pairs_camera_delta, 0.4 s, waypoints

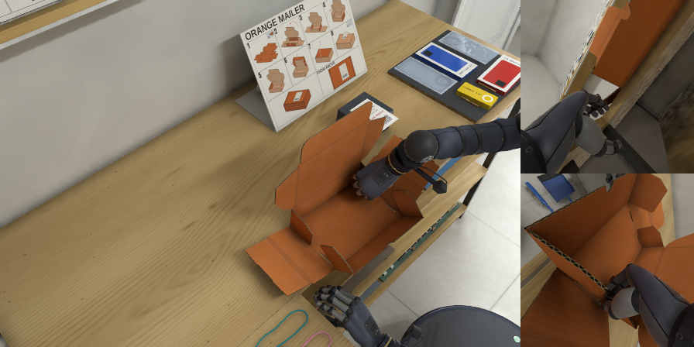R 283 41 1255, -3 12 99, -77 63 -10, 0, tips 16 36 125, 21 50 124, 4 48 124, -12 47 121, -27 49 109. L 152 304 1104, -78 -6 62, 21 91 35, 62, tips 15 -9 124, 21 -85 125, 4 -85 125, -12 -86 122, -28 -88 110. Base. Camera 1855, 0 -65 -76

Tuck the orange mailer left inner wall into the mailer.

R: position x=+0 y=+5 z=+3 rotation rx=+7.6 ry=+1.1 rz=-0.9 thumb thumb_x=+2 thumb_y=+20 thumb_z=-7 index index_x=+0 index_y=-3 index_z=+0 middle middle_x=+1 middle_y=-1 middle_z=-1 ring ring_x=+1 ring_y=+0 ring_z=+0 little little_x=+0 little_y=+0 little_z=+0 | L: position x=-18 y=-23 z=+4 rotation rx=+3.6 ry=+5.8 rz=-3.6 grip=+1 thumb thumb_x=+0 thumb_y=+0 thumb_z=+0 index index_x=+0 index_y=+0 index_z=+0 middle middle_x=+0 middle_y=+0 middle_z=+0 ring ring_x=+0 ring_y=+0 ring_z=+0 little little_x=+0 little_y=+0 little_z=-1 | base forward=+0 left=+0 turn_left=-0.1
